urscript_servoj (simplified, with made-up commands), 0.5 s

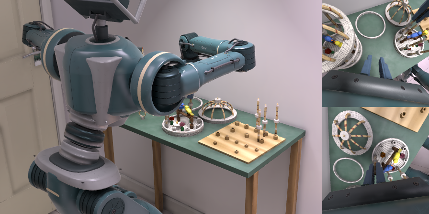R joints 92 11 -96 88 -88 85 -44, 449 15 113, 0 0 -100, -86 -50 0, 7. L joints 92 78 -105 138 64 -51 29, 384 210 110, 43 -34 -84, -62 -79 0, 21. Torso joints 244. Base. Camera -906 -1119 864, 66 63 -41, 68 -73 -4
right: servoj([1.6066, 0.1977, -1.6705, 1.5314, -1.5345, 1.4810, -0.7675])
right: rq_move(239)
left: servoj([1.5979, 1.3632, -1.8328, 2.4100, 1.1233, -0.8878, 0.5088])
left: rq_move(206)
set_torso([0.244])
set_base([0.000, 0.000, 0.0000])

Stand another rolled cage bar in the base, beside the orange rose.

right: servoj([1.5979, 0.1991, -1.6765, 1.5312, -1.5424, 1.4729, -0.7682])
right: rq_move(238)
left: servoj([1.5990, 1.3625, -1.8321, 2.4094, 1.1257, -0.8888, 0.5080])
